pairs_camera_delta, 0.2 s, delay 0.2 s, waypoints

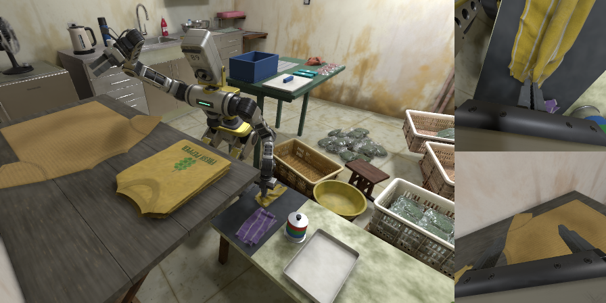R -539 -334 956, -74 66 -12, -54 -47 69, 110. L 204 238 1303, 1 83 56, 86 28 -43, 3. Base. Camera 1003, -2 -83 -56

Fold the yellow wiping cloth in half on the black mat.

L: position x=-26 y=+24 z=+24 rotation rx=+0.1 ry=+6.1 rz=+4.2 grip=+3 | base forward=+0 left=+0 turn_left=+0.0
